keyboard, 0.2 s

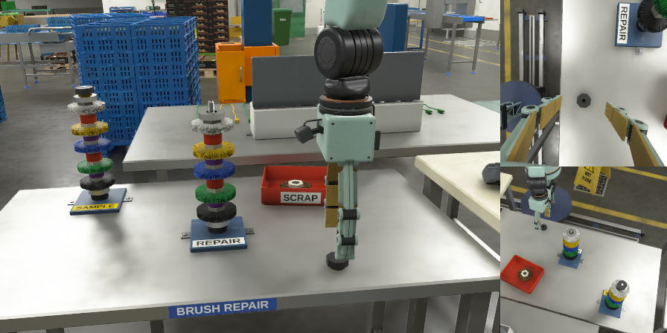R 160 431 784, 0 100 0, -1 0 100, 112. Camera 505, -1 35 94, 100 2 0

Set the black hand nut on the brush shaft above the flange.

> f23 q1 x40
